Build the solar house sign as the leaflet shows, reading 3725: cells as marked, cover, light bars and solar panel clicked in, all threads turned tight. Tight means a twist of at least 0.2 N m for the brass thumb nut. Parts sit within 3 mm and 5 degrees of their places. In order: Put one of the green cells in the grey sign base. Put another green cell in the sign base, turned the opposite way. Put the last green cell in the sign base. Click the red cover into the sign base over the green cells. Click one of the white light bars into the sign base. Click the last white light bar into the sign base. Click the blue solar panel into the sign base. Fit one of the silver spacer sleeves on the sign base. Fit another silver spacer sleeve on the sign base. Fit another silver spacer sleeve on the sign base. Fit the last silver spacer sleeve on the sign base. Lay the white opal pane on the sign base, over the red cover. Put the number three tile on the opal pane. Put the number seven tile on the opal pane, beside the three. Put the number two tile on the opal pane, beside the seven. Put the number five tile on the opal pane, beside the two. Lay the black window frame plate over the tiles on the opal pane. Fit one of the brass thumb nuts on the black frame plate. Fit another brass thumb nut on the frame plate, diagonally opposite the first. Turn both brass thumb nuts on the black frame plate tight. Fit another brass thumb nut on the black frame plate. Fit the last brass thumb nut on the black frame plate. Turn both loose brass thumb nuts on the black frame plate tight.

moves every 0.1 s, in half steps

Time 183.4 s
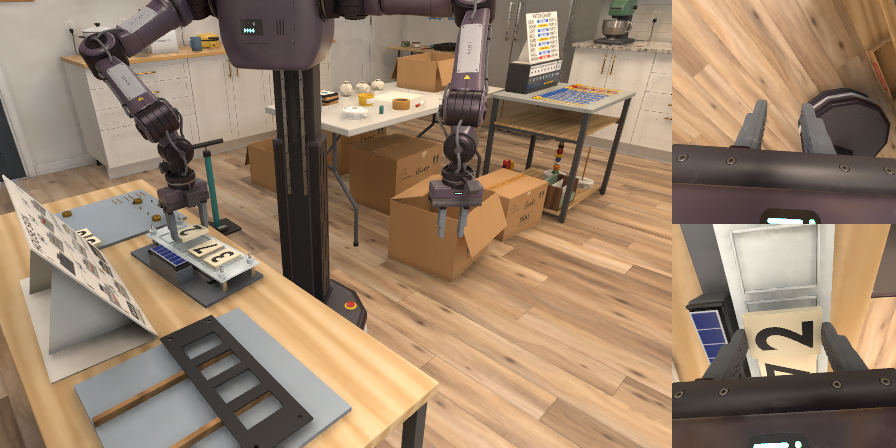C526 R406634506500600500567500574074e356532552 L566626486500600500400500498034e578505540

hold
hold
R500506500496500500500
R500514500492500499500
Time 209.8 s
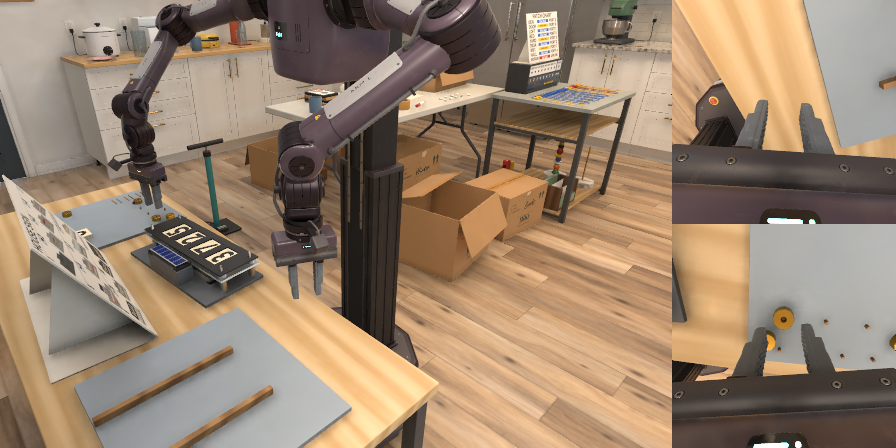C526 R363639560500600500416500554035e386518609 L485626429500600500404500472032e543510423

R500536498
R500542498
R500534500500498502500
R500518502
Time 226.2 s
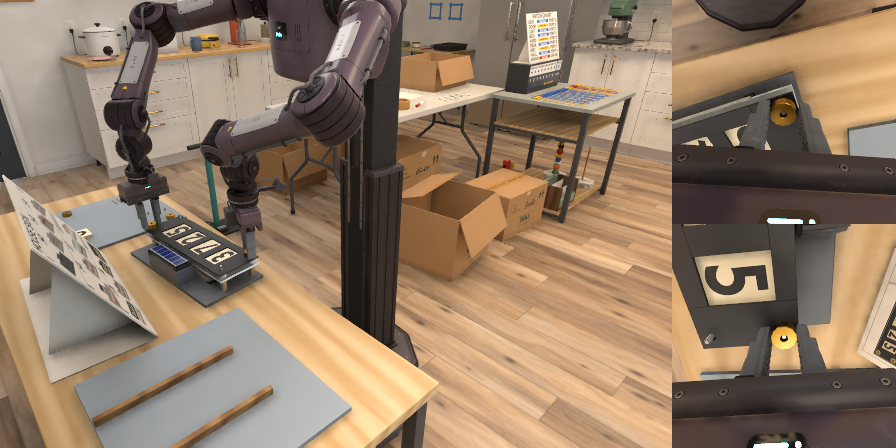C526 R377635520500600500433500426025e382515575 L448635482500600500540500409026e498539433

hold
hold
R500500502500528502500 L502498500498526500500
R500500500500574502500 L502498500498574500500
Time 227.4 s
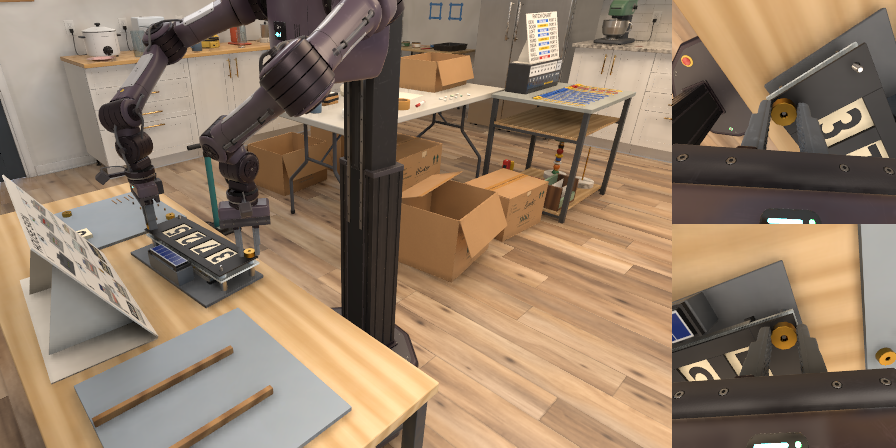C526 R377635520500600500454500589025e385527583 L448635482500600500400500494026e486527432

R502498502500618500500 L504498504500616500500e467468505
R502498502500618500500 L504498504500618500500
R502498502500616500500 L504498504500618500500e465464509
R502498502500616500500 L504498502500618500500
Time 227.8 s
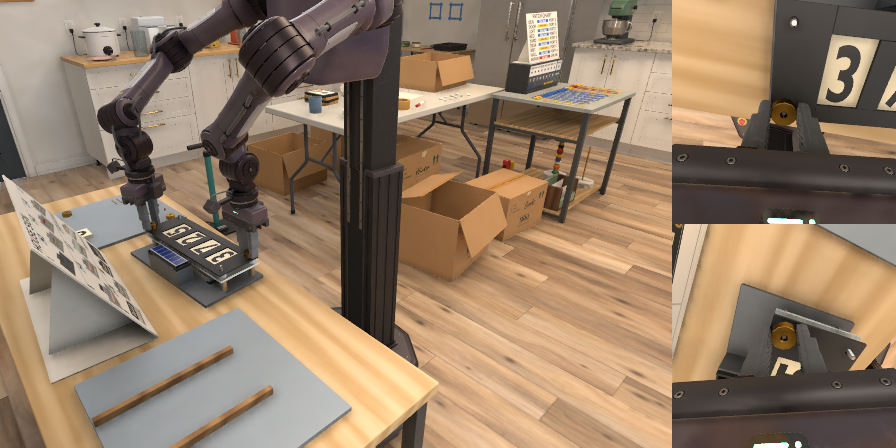C526 R377635520500600500541500591025e388533586 L447635482500600500433500574026e479519433

R502498502500618500500 L504498502500616500500e486486505
R502498500500618500500e510520499 L506498503500616500500e500502500
R502498500500618500500 L506498503500618500500e504504498
R502498500500616500500 L506498503500618500500e500502502
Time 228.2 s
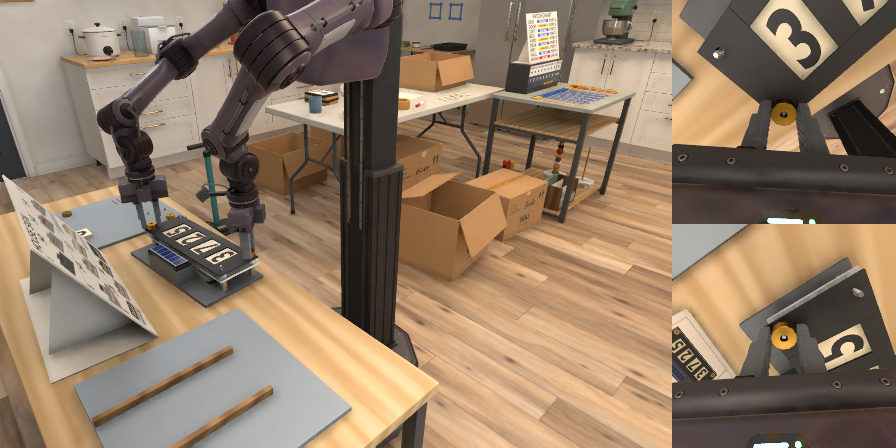C526 R377635520500600500597500525025e390538588 L447635482500600500516500599026e477517433

R502498500500616500500 L506498503500616500500e500502502
R502498500500618500500 L506498501500616500500e500500500
R502498500500618500500 L506498501500618500500e500502502
R502498500500618500500 L504498500498618500500e498500502
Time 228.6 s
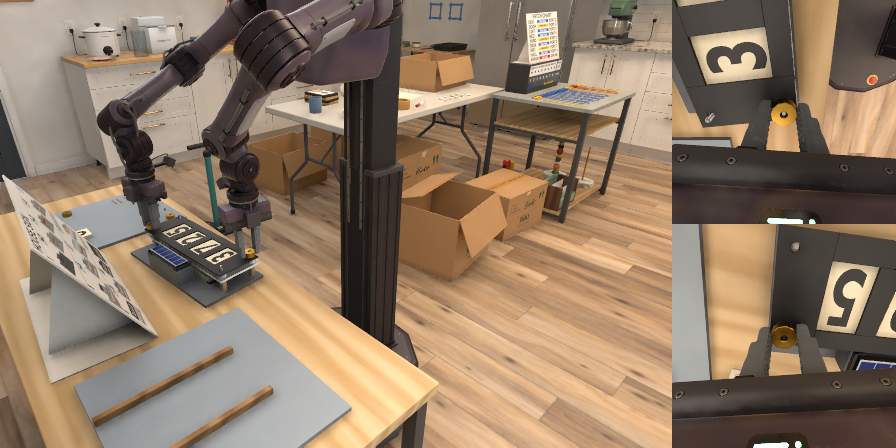C526 R377635520500600500580500440025e394543589 L447635483500600500587500550026e477517433

R502498500500616500500 L504498500498616500500e494496503
R502498500500616500500 L504500500500616500500
R502500500500592500510 L504498500500590500510
R502500500500544500508 L504498500498544500507
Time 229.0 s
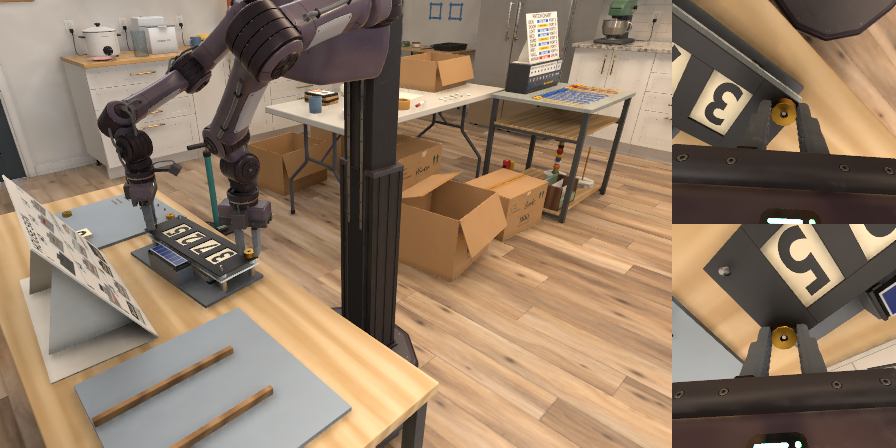C526 R377635520500600500519500402025e398548589 L448635483500600500598500479026e474514435

hold
L502498500500500500500
R502500500500500500500
R502498500
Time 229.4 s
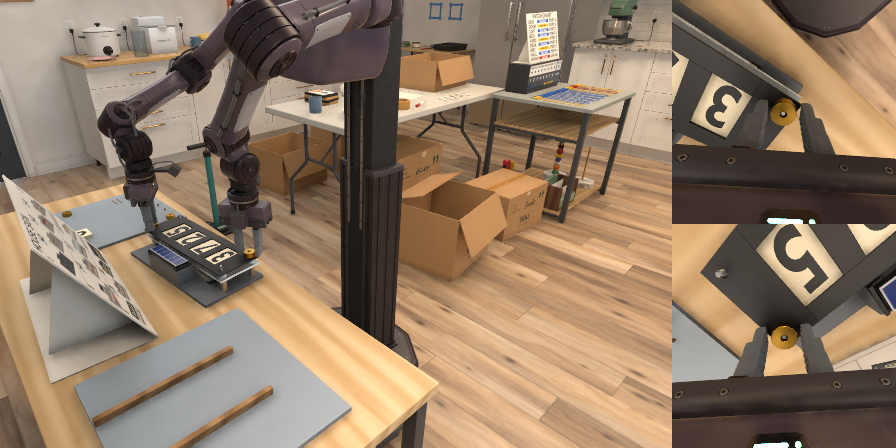C526 R377635520500600500517500402033e398548589 L448635483500600500597500477033e474514435

R502498500500474500500 L502500500500474500500
R502498500500426500500 L502500500500426500500e540542483
R502496500500394500500 L502500500500394500500
R502496500500384502500 L504500498500386500500
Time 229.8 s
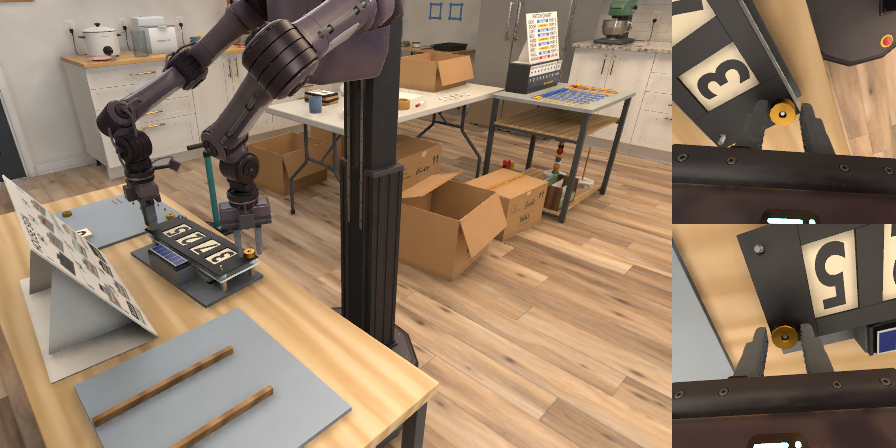C526 R376635520500600500569500428033e396545588 L448635483500600500594500535033e480520433

R502498500498384500500 L500498500500384502500
R502498502500384500500 L500498500500384502500
R502498502500384500500 L502500500500384500500
R502498500500384500500 L502500500500384500500
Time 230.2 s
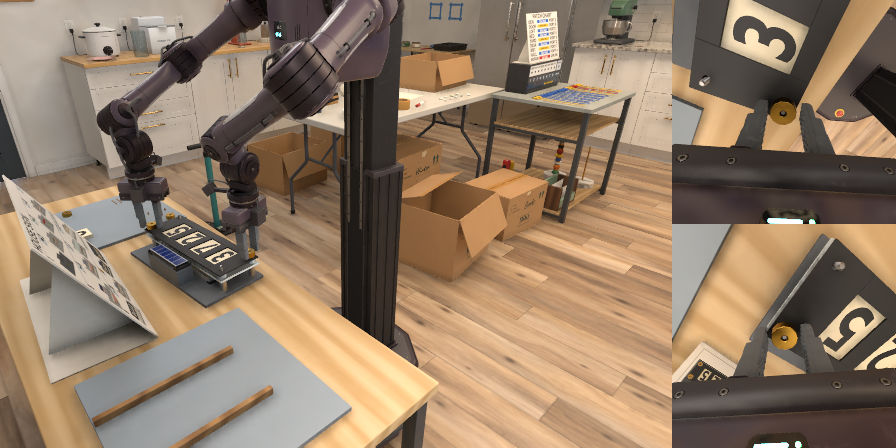C526 R376635520500600500600500508033e392541588 L448635482500600500532500595033e487528431

R502498500500384500500 L502498500500384500500
R502498500500384500500e483474486 L502498500500384500500
R502498500500384500500 L502500500500384500500
R502498500500384502500 L502500500500384500500
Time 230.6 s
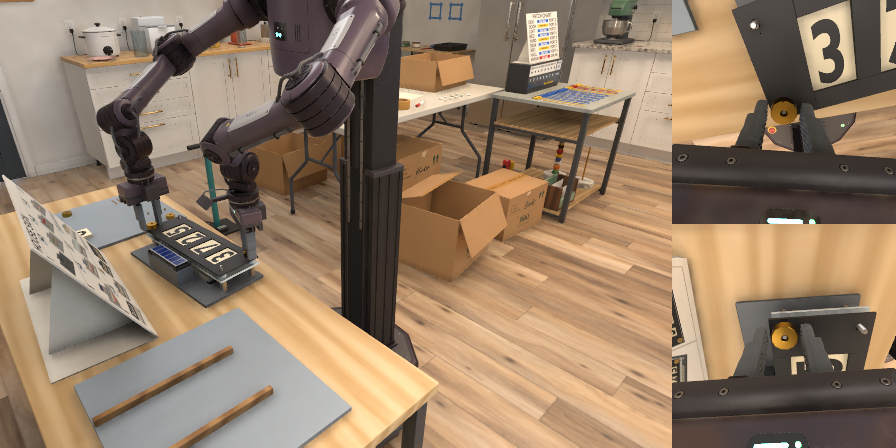C526 R376635520500600500557500582033e389535586 L448635482500600500447500585033e494535432

R502498502500384502500 L502500500500384500500e510516505
R502498502500384500500 L502500502500384500500
R502498500500384500500 L502498502500384500500
R502498500500384500500e488470479 L502498500500384500500
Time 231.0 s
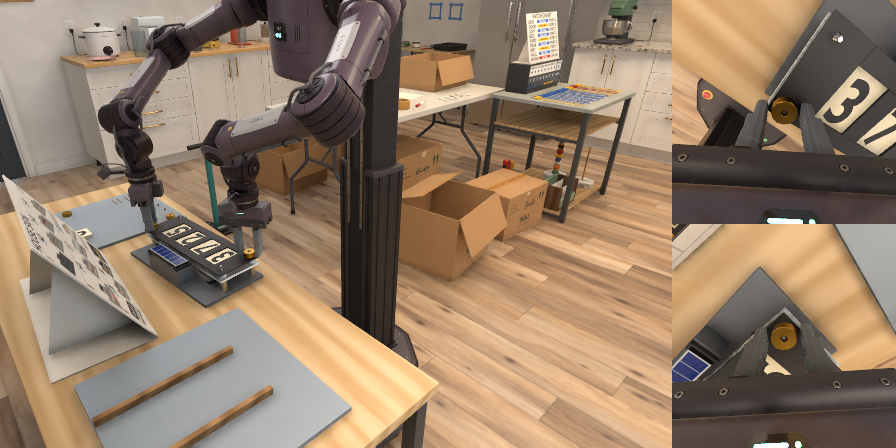C526 R377635520500600500472500596033e386531585 L448635482500600500401500512033e498539433

R502498500500384500500 L502498500500384500500
R502498500500384500500 L502500500500384500500
R504498500500384500500 L502500500500384500500
R502498500500384500500 L502498500500384500500e511520513
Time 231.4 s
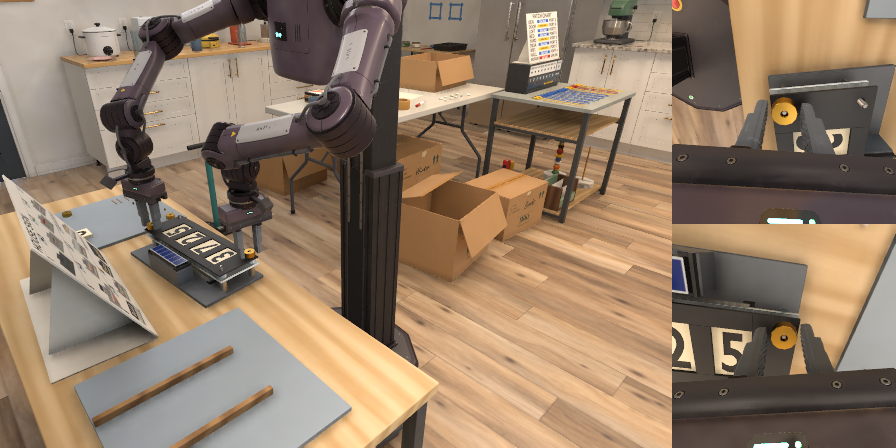C526 R377635520500600500408500539033e384524581 L448635482500600500428500431033e503545436

R502498500500384500500 L502500500500384500500
R502498500500384500500 L500500502500384500500
R502498500500384500500 L502498502500384500500
R502498502500384500500 L502498500500384500500e509514511
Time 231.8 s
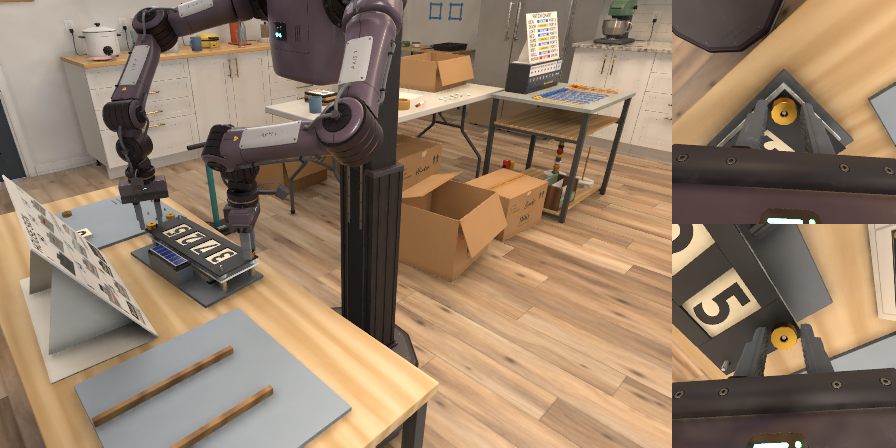C526 R377635520500600500412500453033e383518577 L448635482500600500508500400033e506550439

R502498502500386500500 L502500500500384500500
R502498500500384500500 L502500500500384500500
R502498500500410500500 L502500502500412500500
R502498500500458500500 L502498502500458500500
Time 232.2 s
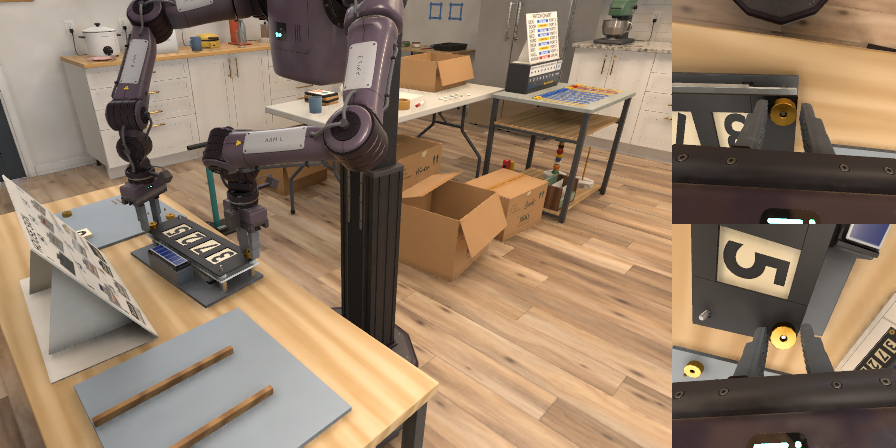C526 R377635520500600500465500406033e382513573 L448635482500600500572500431033e509554442

hold
hold
hold
R502498502500500500467 L502498500500500502467
hold
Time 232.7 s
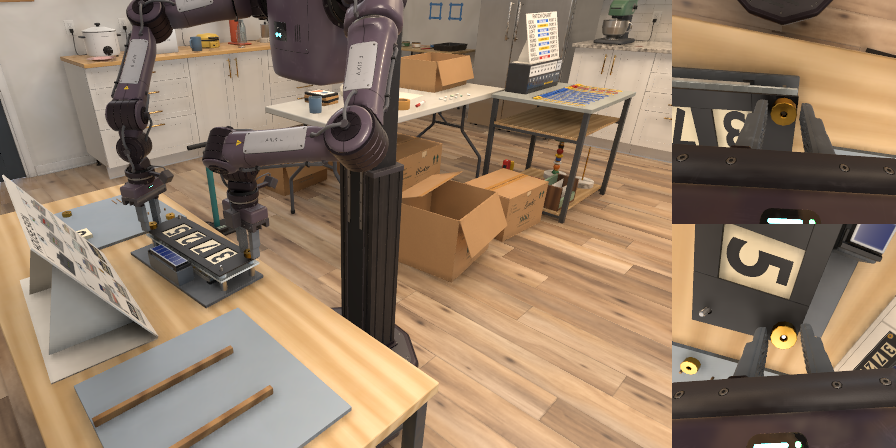C526 R377635520500600500466500406033e382512572 L448635482500600500573500432033e509554442

L502500500
hold
hold
hold
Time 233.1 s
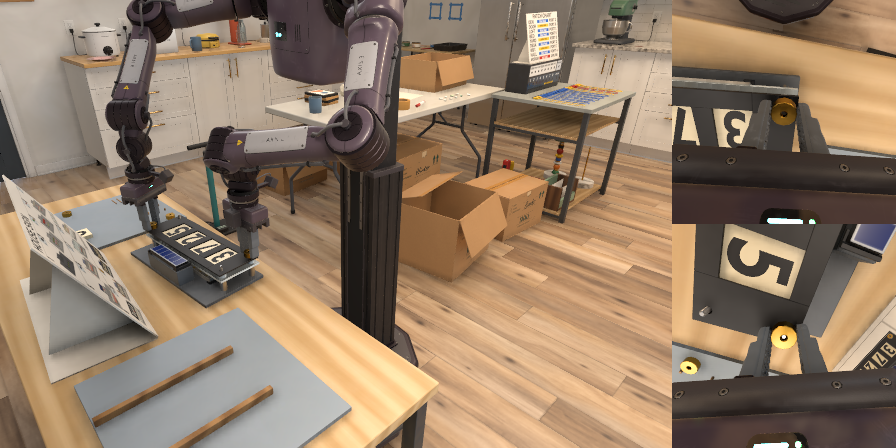C526 R377635520500600500466500406026e382512572 L448635483499600500573500432026e510554442

hold
hold
R502498500500528500500 L502500500500528500500e487490493
R502498500500574500500 L502500500500574500500
R502498500500606500500 L502500500500606500500
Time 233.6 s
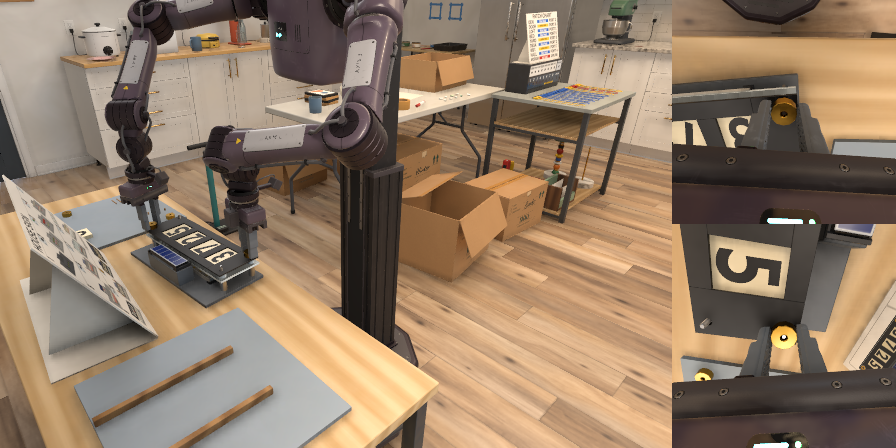C526 R377635520500600500443500418025e382514574 L448635482499600500553501415026e508552440

R502498500500616500500 L502500500498616500500
R502498500500618500500e505526514 L502500500498618500500
R502498500500618500500 L502500500500618500500
R502498500500618500500 L502500502498618500500e473474486
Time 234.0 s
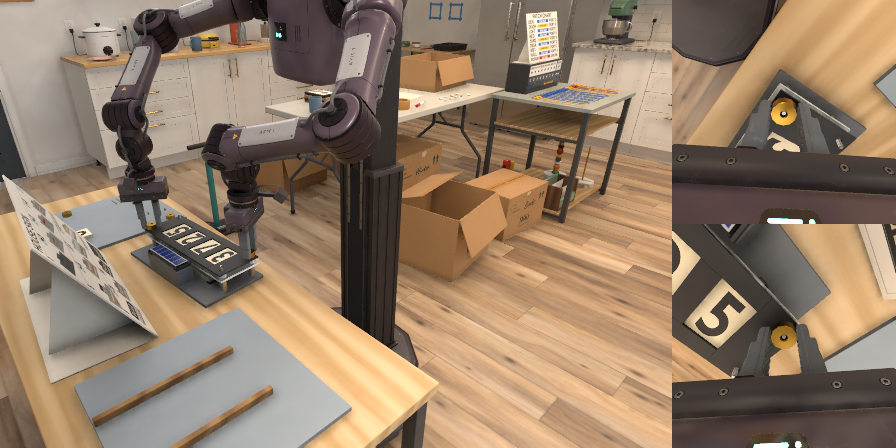C526 R377635520500600500400500493025e383520579 L448635482500600501467500406026e504547437

R502498500500618500500 L502500502498618500500
R502498500500616500500 L502500502500618500500
R502498500500616500500 L502500502500616500500
R502498500500618500500 L502500502500616500500
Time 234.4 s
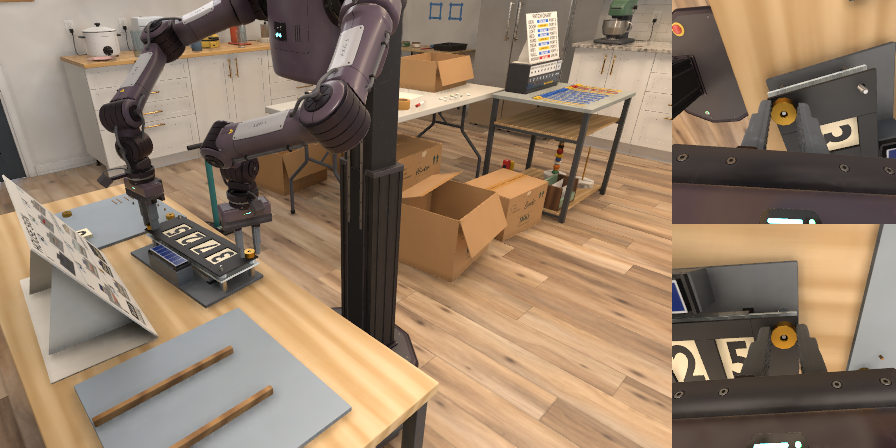C526 R377635520500600500432500573025e385527582 L448635482500600500406500466026e499542434

R502498500500618502500 L502500502500618500500e473472492
R500498500500618502500 L504500502500618500500
R500498500500616500500 L504500502500618500500
R500498500500618500500 L504500502500618500500
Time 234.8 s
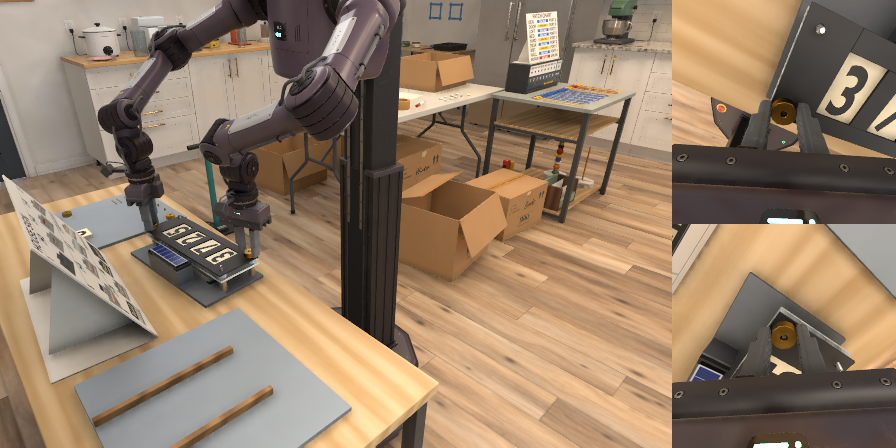C526 R377635520500600500515500599025e388533585 L447635482500600500415500553026e494536432

R500498500500618500500 L504500502500618500500
R500498502500618500500e510520503 L504500502500618500500e470468497
R500498502500616500500 L504500502500618500500
R502498502500618500500 L504500502500618500500
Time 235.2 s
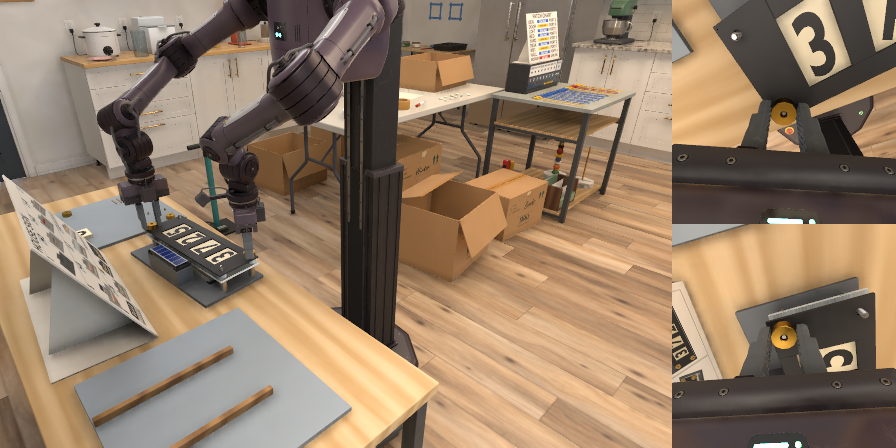C526 R377635520500600500586500550025e390538587 L447635482500600500488500599026e488529432

R502498502500618500500 L504500502500616500500
R502498502500618500500 L504500502500618500500
R502498500500618500500 L504500500500618500500e465464505
R502498500500616500500 L504500500500618500500
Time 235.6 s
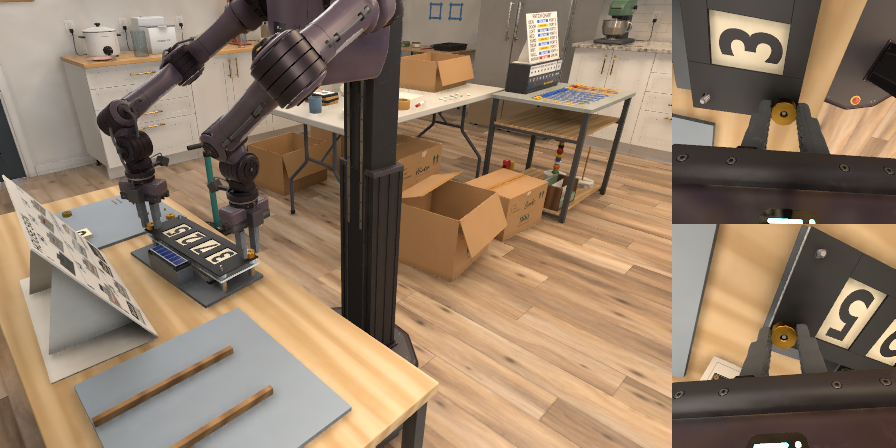C526 R377635520500600500593500464025e394543589 L447635482500600500570500572026e482522432

R502498500500616500500e512518495 L504500500500618500500
R502498502500590500510 L504500500500590500510
R502498502500544500508 L504500500500544500507
hold
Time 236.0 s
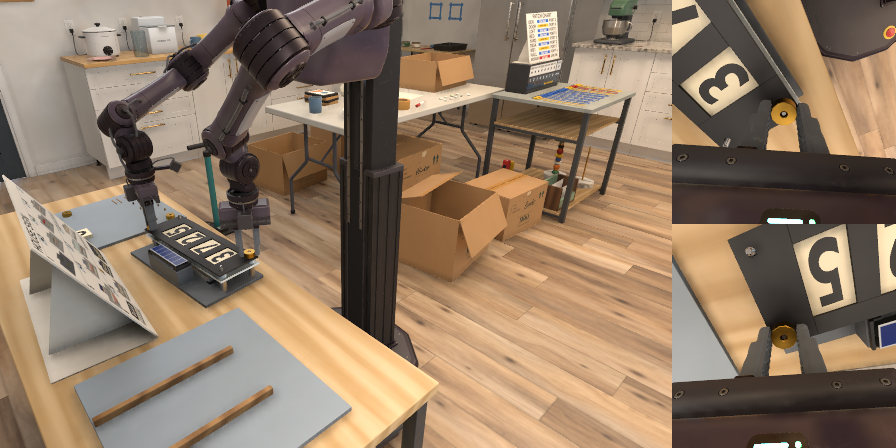C526 R377635520500600500553500416025e396546589 L447635483500600500599500515026e477517434

hold
hold
hold
R502500500500474500500 L500498500500472500500
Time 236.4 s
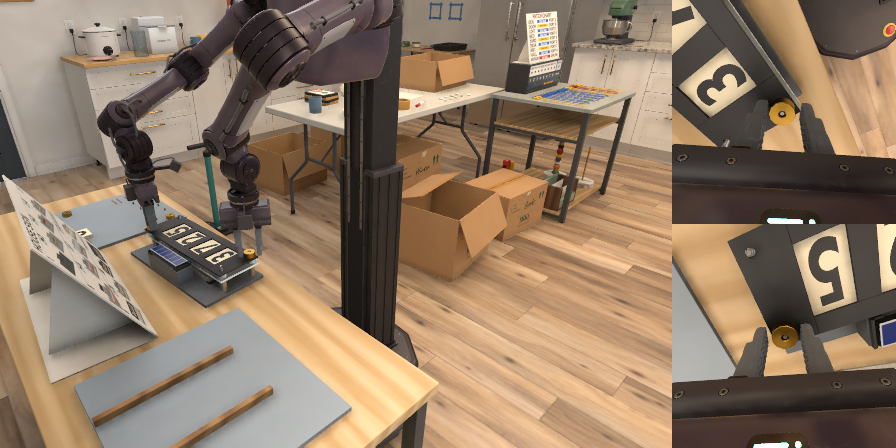C526 R377635520500600500553500415033e396546589 L448635482500600500599500515033e477517434

R502500498500428500500 L500498500500426500500
R502498498500396500500 L502500500500396500500
R504498500500386500500 L502500500498388500500
R502498502500386500500 L502500500498386500500
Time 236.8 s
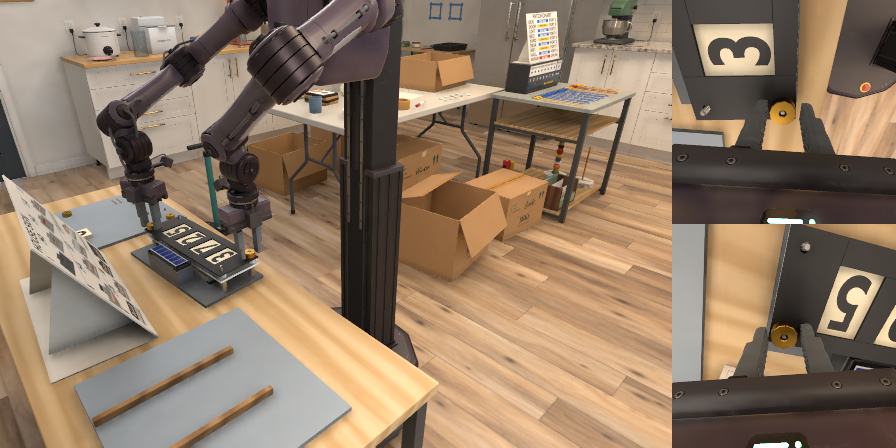C526 R377636520500600500595500468033e394543588 L448635483500600500567500575033e483523432

R502498502500386500500 L502498500500386502500
R502498500500386500500e483472488 L502498498500386502500e526526498
R502498500500386500500 L502500500500386500500
R502496500500386500500 L500500500500386500500
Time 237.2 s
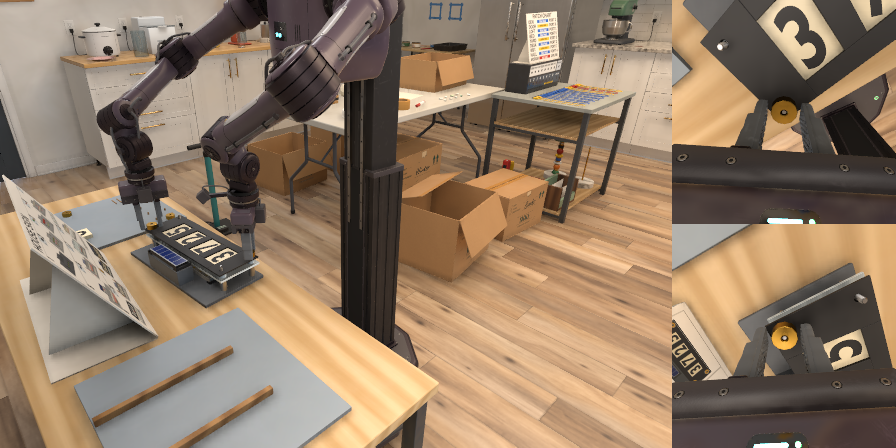C526 R376635520500600500585500552033e390537587 L448635482500600500486500599033e489530431

R504498500500384500500 L502500500500386500500
R502498500498386500500 L502498502500386500500
R502498502498386500500 L502498502500386500500
R502498502500386502500 L502500500500386500500
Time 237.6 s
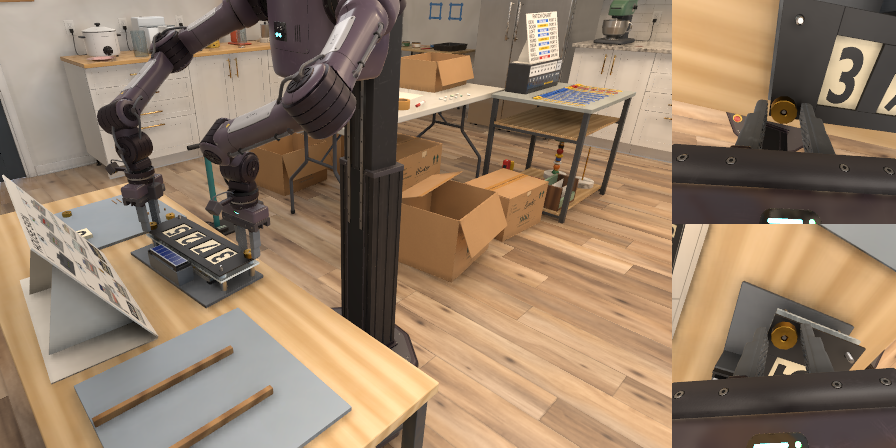C526 R377635520500600500515500599033e387533585 L448635483500600500415500553033e495536432

R502498500500386502500 L502500500500384500500e517522508
R502498498500386500500 L502500500498384500500
R502498500500386500500e488470479 L502498500500386500500
R502498502500386500500 L502498502500386500500
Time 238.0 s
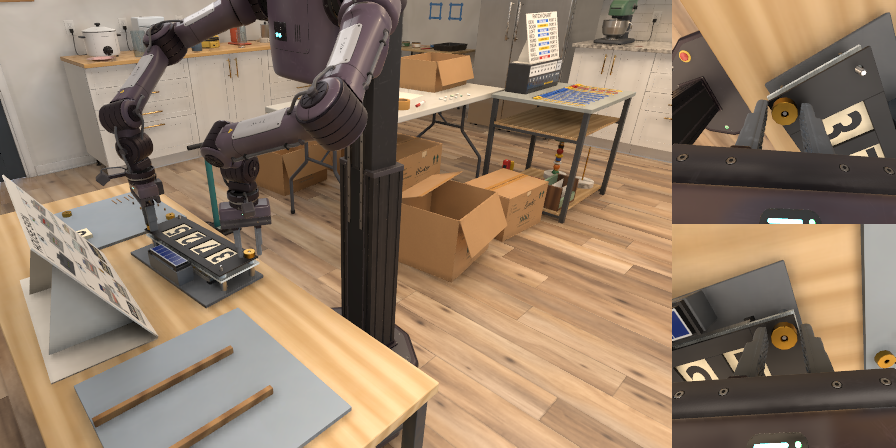C526 R377636520500600500434500575033e385527582 L448635482500600500405500468033e500542434

R502498500500386500500 L502500500500386500500
R502498500500386500500 L502500502500386500500
R502498502500386500500 L502498500500386500500
R502498500500386500500 L502498500500386500500e513518513
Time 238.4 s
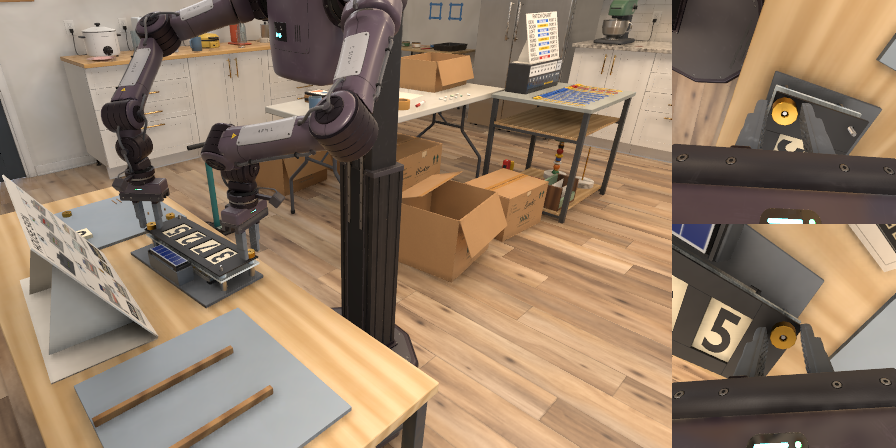C526 R377635520500600500400500497033e383521579 L448635482500600500463500407033e504548437

R502498500500386500500 L502500500500386500500
R502498500500386500500 L502500500500386500500
R502498502500386500500 L502500502500386500500
R502498502500412500500 L500498502500412500500
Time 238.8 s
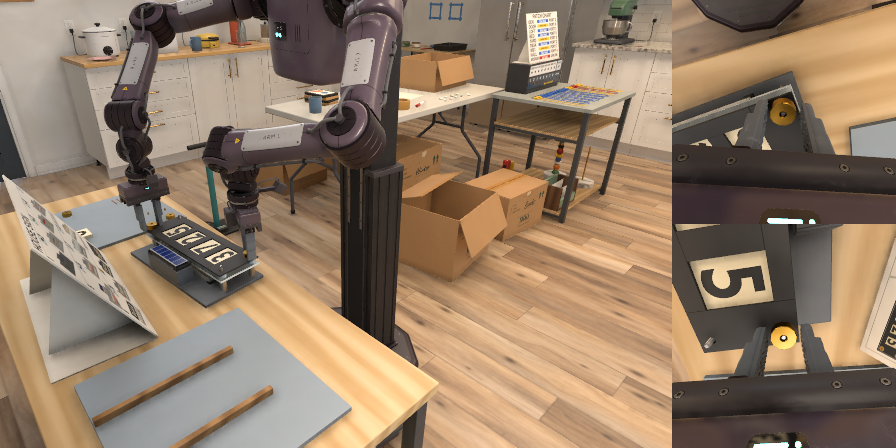C526 R377635520500600500438500422033e382515574 L448635482500600500548500412033e508552441

R502498502500458500500 L502498502500458500500
hold
hold
hold
R502498500500500500467 L502500500500502500467
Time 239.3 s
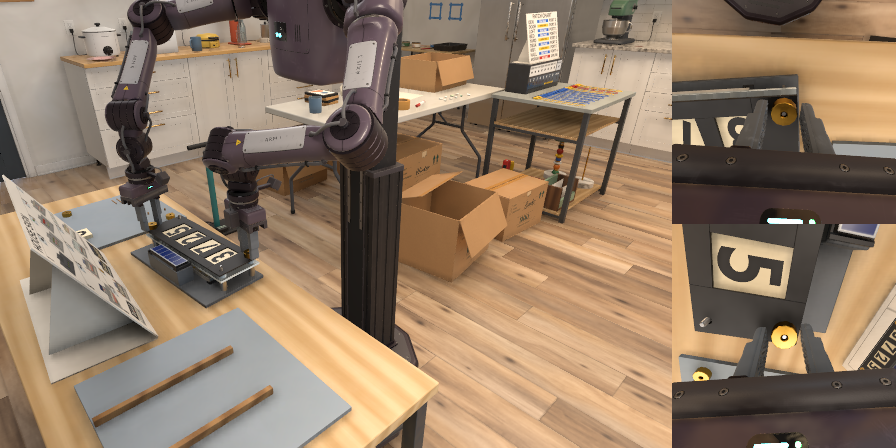C526 R377635520500600500453500412033e382513573 L448635483500600500563500422033e509553442

hold
hold
hold
hold
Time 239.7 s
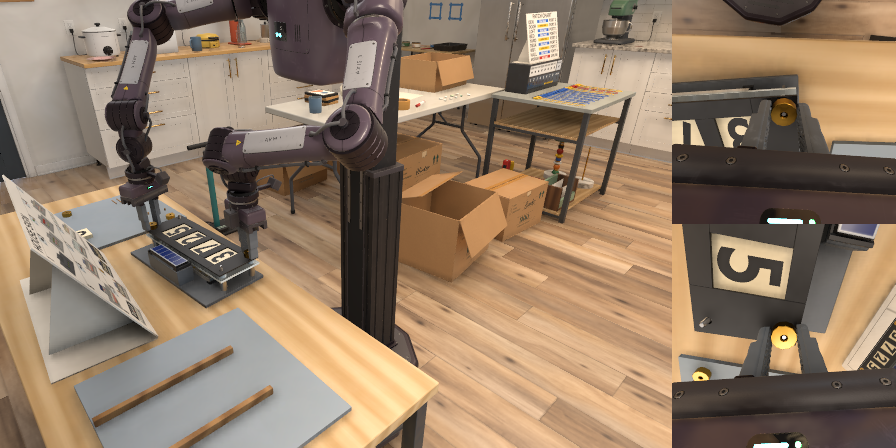C526 R377635520500600500454500411025e382513573 L448635483500600500563500422026e509553442

hold
R502498502500528500500 L502498500500526500500
R502500502500574500500 L502498500500574500500e483482484
R502500500500606500500 L502498500500606500500
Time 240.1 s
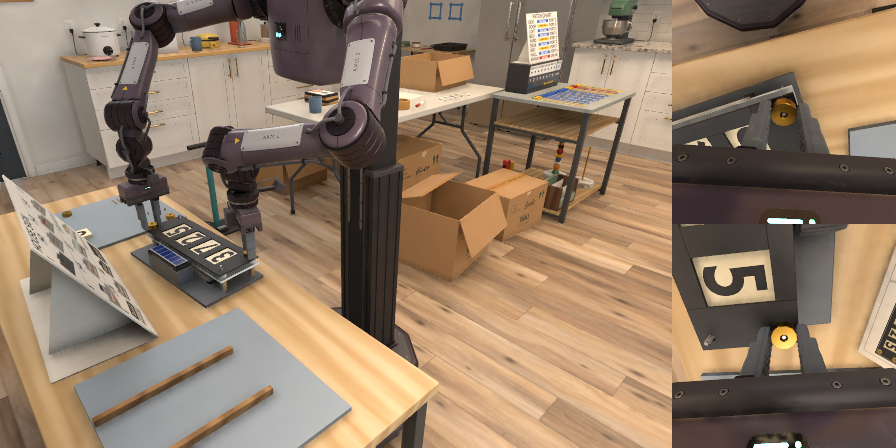C526 R377635520500600500425500434025e382515575 L448635482500600500530500405026e507552440

R502500500500616500500 L502498500500616500500
R502498500500618500500 L502498500500618502500
R502500500500618500500e507526513 L502498502500618502500
R502500500500618500500 L502498502500616500500
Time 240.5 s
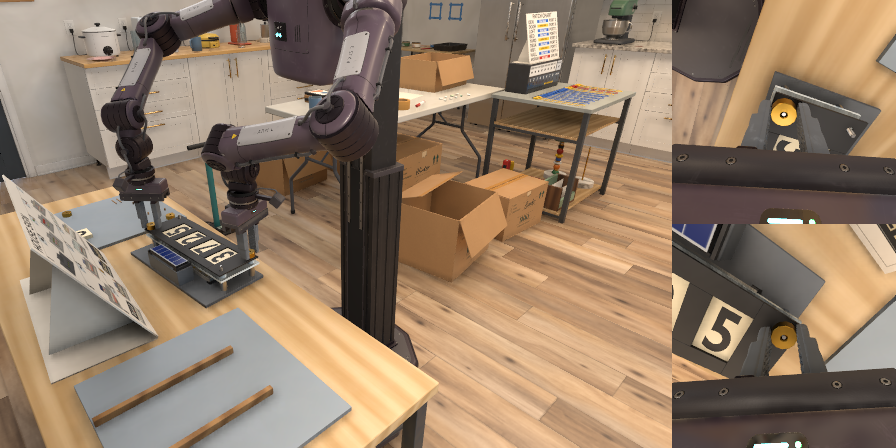C526 R377635520500600500402500518025e383522579 L448635482500600500445500417026e504547437

R502500500500618500500 L502498502500616500500e473472488
R502500500500618500500 L502498502500618500500
R502500500500616500500 L502498502500618500500
R502500500500616500500 L502498502500618500500
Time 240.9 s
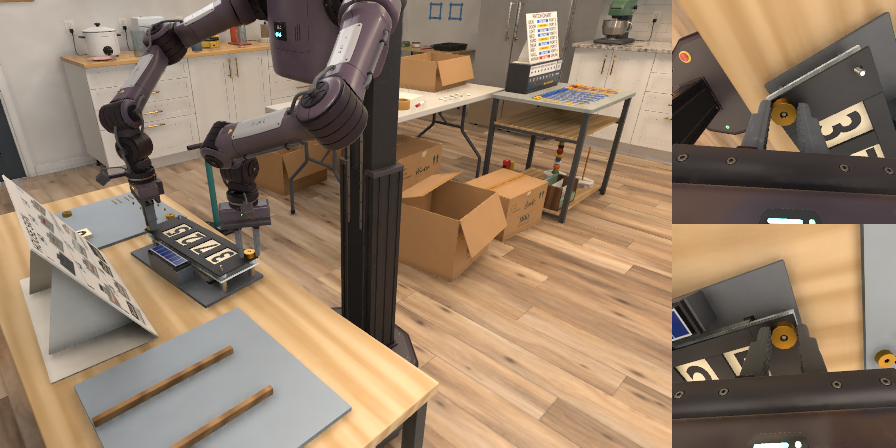C526 R377635520500600500452500588025e385528583 L448636482500600500400500491026e499541434

R502500500500618500500 L502498502500618500500
R502498500500618500500 L504498502500618500500e471470491
R502500500500618500500 L504498502500618500500
R502500500500618500500 L504498502500618500500
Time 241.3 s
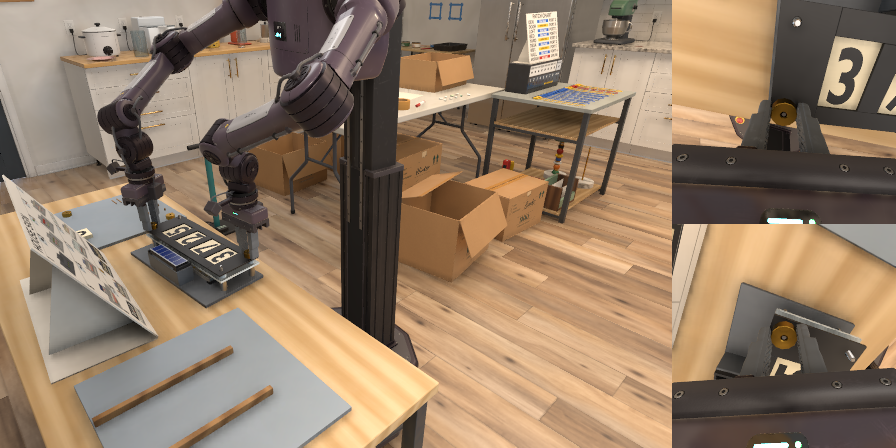C526 R377635520500600500539500592025e388534586 L447636482500600500431500572026e493535432

R502500500500618500500e510518501 L504498502500618500500
R502500500500618500500 L504498502500618500500
R502498500500616500500 L504498502500618500500
R502498500500616500500 L504498502500618500500e470466499
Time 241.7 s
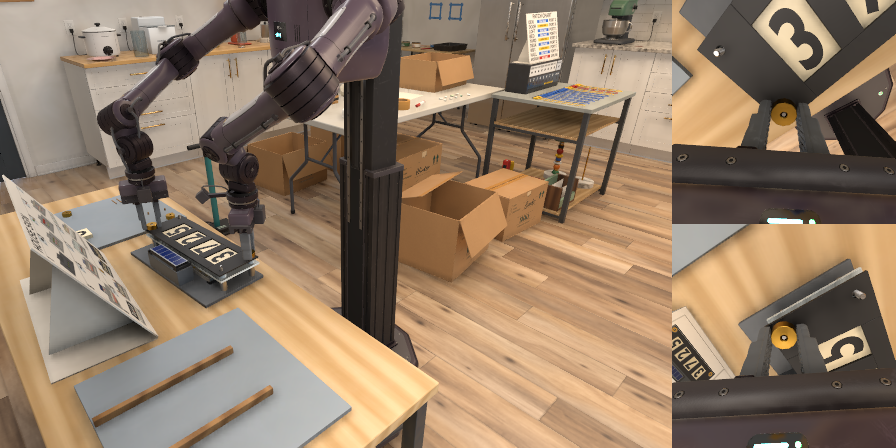C526 R377636520500600500596500527025e391538588 L447636482500600500513500599026e488529432

R502498500500618500500 L506498503500618500500
R502498500500618500500 L506498501500618500500
R502498500500618500500 L504498500500616500500
R502500500500618500500 L504498500500616500500e463462509
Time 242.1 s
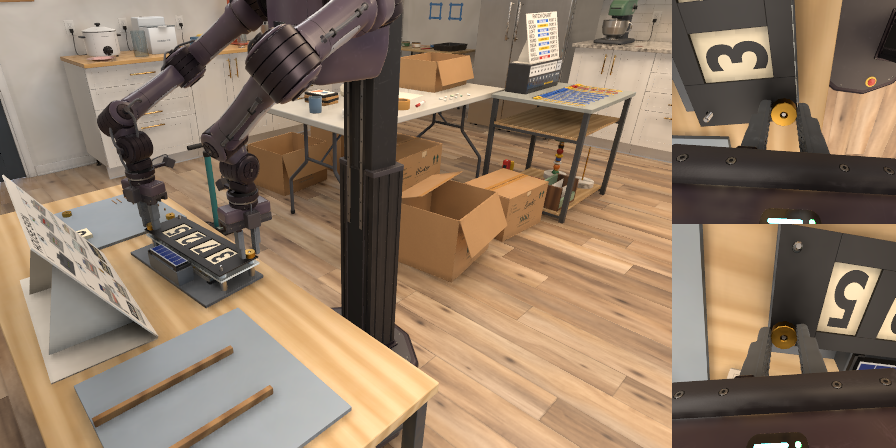C526 R377636520500600500581500442025e394544589 L447636483500600500585500552026e481522432

R502500500500618500500 L504498500500618500500
R502500500500590500510 L504498500500592500510
R502500500500542500508 L504498500500544500507
R502498500500510500500
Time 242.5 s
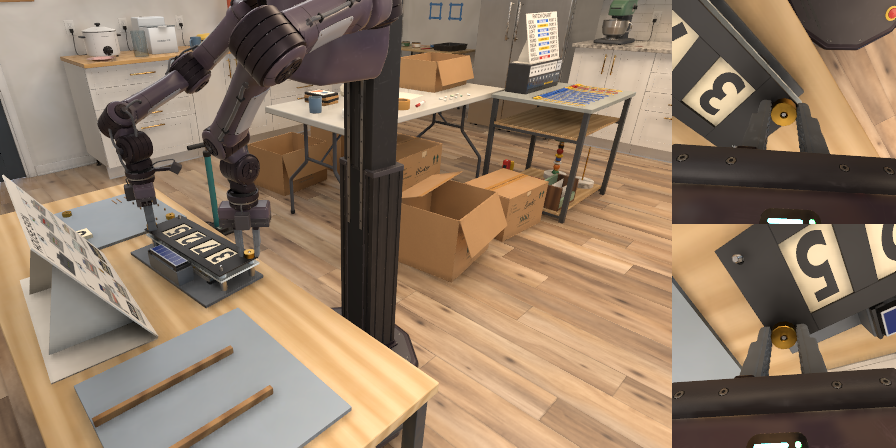C526 R377636520500600500541500409032e397548589 L448636483500600500600500501029e476516434

hold
R502498500
hold
R502498502500474500500 L500500500500474500500e519522494
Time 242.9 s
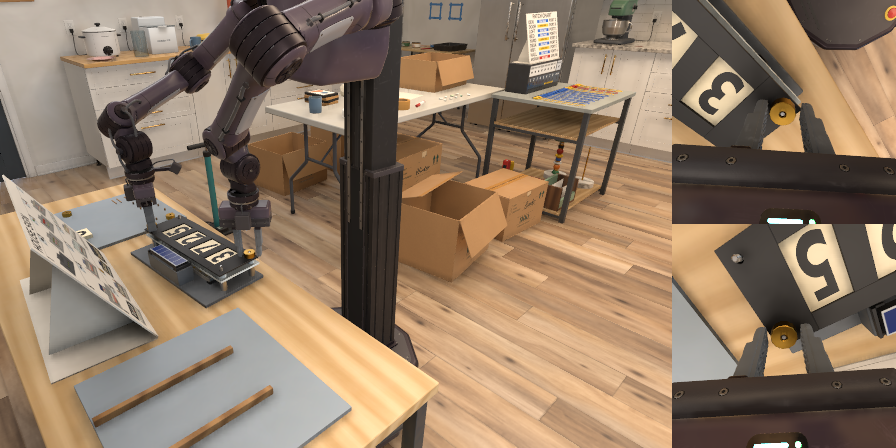C526 R377636520500600500543500410033e397548589 L448635483500600500600500504033e476516434

R502498500500428500500 L500500500500428500500
R502498500500396500500 L504500498500396500500
R504498500500386500500e481474492 L502498498498386500500
R504498500500386500500 L502498500500386500500
